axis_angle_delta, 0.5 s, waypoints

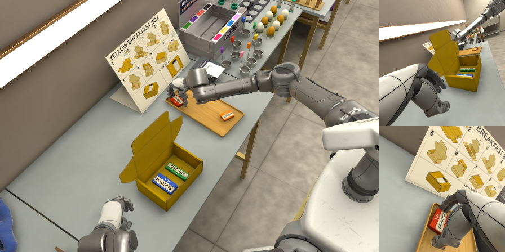R 823 -292 827, 0 0 -100, 99 -17 0, 69, tips 12 8 134, 25 93 136, 7 93 135, -11 43 71. L 559 278 937, 0 -34 -94, -71 66 -24, 30, tips 15 -27 134, 25 -73 135, 6 -74 135, -11 -44 71. Base. Camera 130 511 1969, 38 -49 -78, -79 -62 0

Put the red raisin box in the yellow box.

right position: 0.3 -0.2 -0.5; gripper: 5.6; thumb: 0.2 0.8 0.0; index: 0.0 -0.8 0.0; middle: 0.0 -0.9 0.0; ring: 0.0 0.1 -0.1
left position: 0.0 0.0 0.0; gripper: 3.0; thumb: 0.0 0.0 0.0; index: 0.0 0.0 0.0; ring: 0.0 0.0 0.0
base: 0.0 0.0 0.0
